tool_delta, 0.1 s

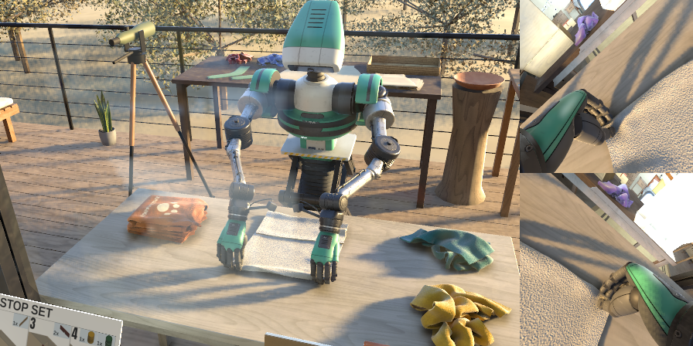R -96 916 1220, 1 100 5, -31 5 -95, 9, tips 15 33 125, 21 58 126, 4 57 126, -12 57 122, -27 59 109. L 140 914 1149, 2 100 6, 34 -7 94, 11, tips 15 -31 125, 21 -57 126, 4 -57 126, -13 -57 122, -27 -61 109. Base. Camera 1733, -2 45 89, 100 4 0

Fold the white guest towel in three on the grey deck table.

R499500504500500500491t500502499i500497499m500495500r500494500l500495500 L499501504500500500489t500497499i500505500m500506500r500506500l500504500 B500500500
